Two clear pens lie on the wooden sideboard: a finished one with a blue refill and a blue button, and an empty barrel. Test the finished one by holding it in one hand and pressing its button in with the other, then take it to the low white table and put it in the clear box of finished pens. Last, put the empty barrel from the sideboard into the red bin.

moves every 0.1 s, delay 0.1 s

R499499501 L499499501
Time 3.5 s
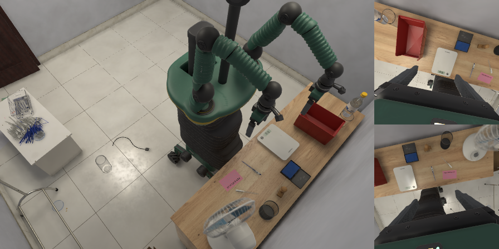C558 R571756404500600500429500429110e511662447 L651773444500600500429500429110e602669494

R500506500
R502518499500500500494
R504533498
R505545496500499500488
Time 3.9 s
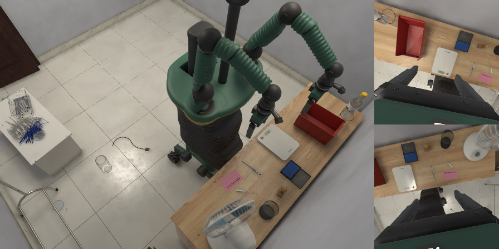C558 R572762403500600500429500429104e513662446 L651773444500600500429500429110e602669494

R506551496
R507553496499499499487
R507553496499499499500
R506553496500499499486
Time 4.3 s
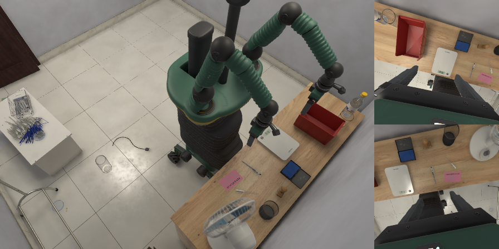C558 R575784401499600500430500428079e524664435 L651773444500600500429500429110e602669494

R506553496
R507553496499499499487
R507552496
R507552496499499499490
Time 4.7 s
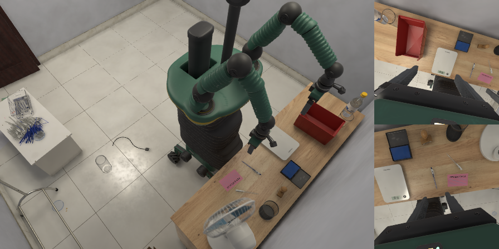C558 R578808399499600501431500427053e539672422 L651773444500600500429500429110e601669494

R507553496 L499498501
R507553496499499499497
R507553495
R507552495
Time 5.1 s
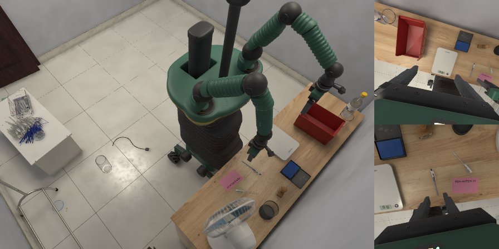C558 R581831397499600500432500426040e555687412 L651773444500600500429500429110e601669494

R507548495500499499500
R506542496
R504532497
R502522499
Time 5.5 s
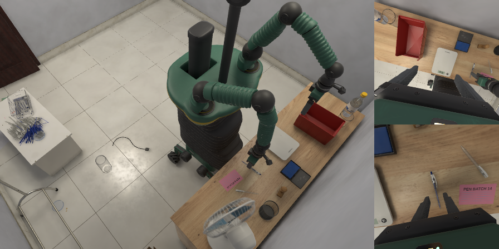C558 R584851395499600501433500426040e566705405 L651773444500600500429500429110e601669494

R501512500
R500504500
hold
hold
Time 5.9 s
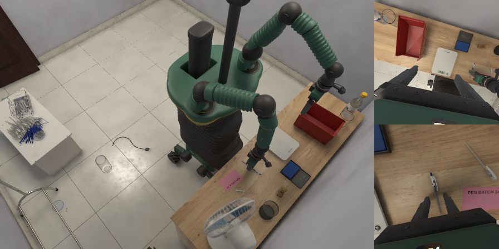C558 R584856395500600500433500426040e569711404 L651773444500600500429500429110e601669494

hold
hold
hold
R499497501
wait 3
R499500500
R498502499499500500500
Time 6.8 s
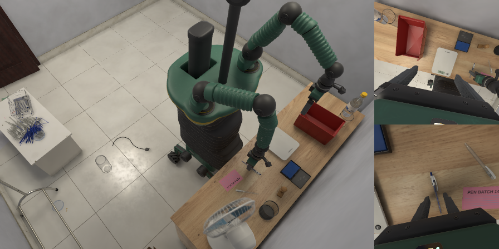C558 R584856395500600500433500426040e569711404 L651773444500600500429500429110e601669494

R498504499
R499504500
R499504501
R499504501
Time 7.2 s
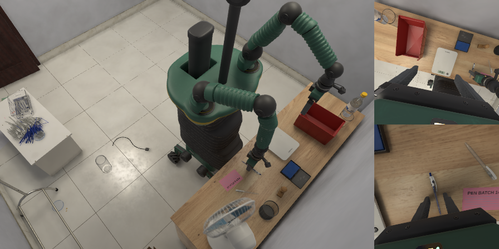C558 R584857395500600500433500426040e570713404 L651773444500600500429500429110e601669494

R499505500
R499505500
R499504501
R499499500
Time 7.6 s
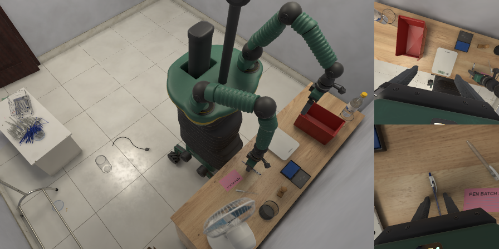C558 R584860395500600500433500426040e570715404 L651773444500600500429500429110e601669494

hold
hold
hold
hold
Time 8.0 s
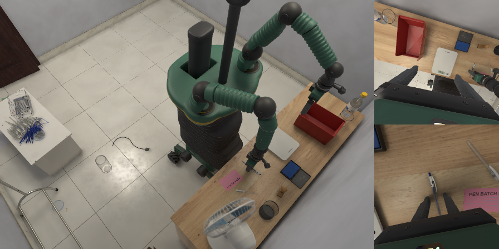C558 R584860395500600500433500426040e570715404 L651773444500600500429500429110e601669494

hold
R500499501500500500460
R500498501
hold
hold
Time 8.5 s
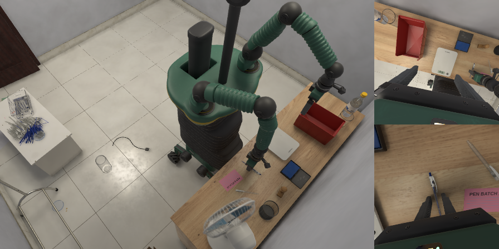C558 R584860395500600500433500426023e570715404 L651773444500600500429500429110e601669494

hold
hold
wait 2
R499488501500499500500 L494504497498500503490
R499478501500497499500 L489511493495500507472
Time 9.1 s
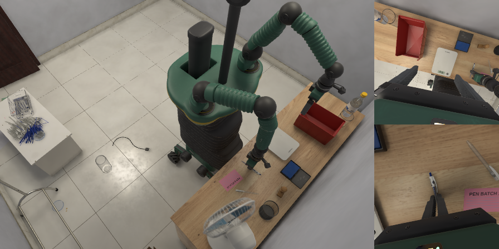C558 R584859395500600500433500426008e570715404 L651773444500600500429500429110e601669494

R500475501500491498500 L485517490492500510500
R502476501500485497500 L483519488491500513475
R502478501500483497500 L483518487490500514500
R502480502500483496500 L483517487489500514478
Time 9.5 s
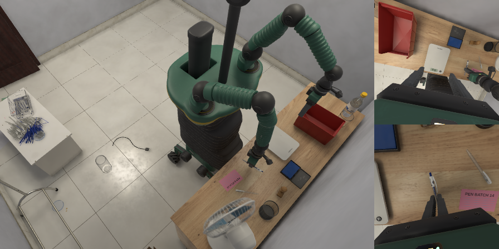C558 R585850395503600500443501418008e566706404 L645780440486599491430483430068e607671492

R502481502500482496500 L483516488489500514500
R502481502500482496500 L484515489489500514480
R502482503500483497500 L484514489489499514500
R502483503500483496500 L484514489490499514483
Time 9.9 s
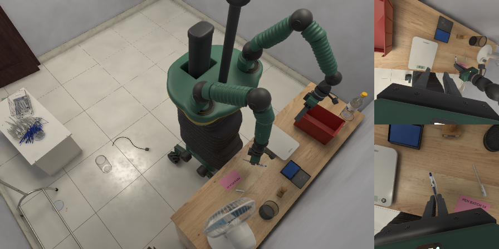C558 R586842396508600501467503406008e560699403 L638788434465591477437459435032e616676491

R503483503500482496500 L485513489490500514500
R503483503500482496500 L485512489489500514490
R502483503500483497500 L484512489489500514500
R503483503500483496500 L484512490489500514495
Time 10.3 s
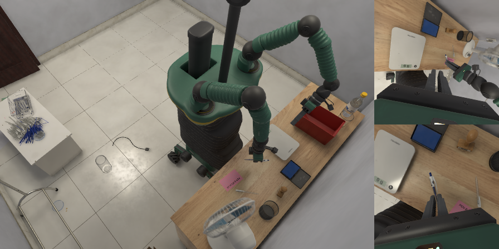C558 R587835397513599503493504400008e553694401 L632794429447577464448437442003e628684491

R503483504500483496500 L483511489490500514500
R503483504500483496500 L483511489490499513500
R503483504500482496500 L483511488489499513500
R504483505501482496500 L482510487489499514500
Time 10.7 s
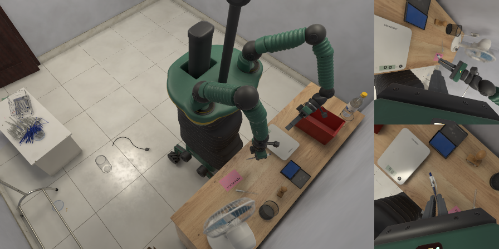C558 R589828398517598506518503402008e544690398 L625800425433559454463420452000e640697492

R504482506501483496500 L480510487490500514500
R504481505500483496500 L480511486490500513500
R503482504500485497500 L480511486491500512500
R503484504500487498500 L481509488494499509500
